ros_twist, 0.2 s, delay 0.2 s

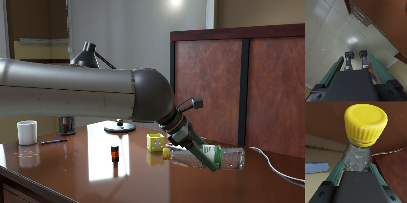R 375 -730 859, 8 -69 -71, 95 -17 28, 59. L 410 -25 1111, 0 0 -100, 0 -100 0, 80. Camera -397 -487 1138, 98 -11 -15, -11 -99 0

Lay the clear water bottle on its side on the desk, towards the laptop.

right_twist: {linear: {x: -0.028, y: -0.037, z: -0.151}, angular: {x: 0.03, y: 0.35, z: 0.05}}
right_gripper: {position: 0.049}
left_twist: {linear: {x: 0.000, y: 0.000, z: 0.000}, angular: {x: 0.00, y: 0.00, z: 0.00}}
left_gripper: {position: 0.080}
